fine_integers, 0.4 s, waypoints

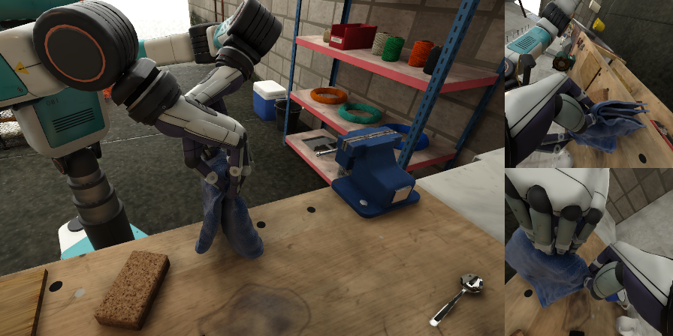R 720 -90 326, 17 -6 -98, 62 78 6, 1, tips 14 46 117, 17 61 122, 2 61 124, -12 54 119, -28 56 107. L 639 -32 325, 30 -25 -92, 50 86 -7, 3, tips 12 -33 122, 22 -51 120, 3 -51 125, -12 -47 119, -28 -50 106. Camera 914 -318 566, -44 69 -58, 84 55 2
72039,-8955,32589,9791,27948,-31,53,1404,4572,11737,1718,6150,12225,177,6100,12358,-1249,5383,11922,-2799,5551,10731,63936,-3200,32519,6997,26770,-2453,304,1182,-3334,12219,2161,-5135,12009,292,-5139,12458,-1225,-4734,11944,-2778,-5017,10620

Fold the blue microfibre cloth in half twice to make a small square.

71934,-8841,32596,9791,27946,-28,0,2032,7176,10138,2004,3771,11447,426,4682,11718,-1250,5377,11922,-2791,5543,10759,63812,-3085,32531,6978,26778,-2450,0,2079,-7456,9815,1852,-3011,10901,578,-3661,11688,-1225,-4724,11941,-2769,-5008,10643
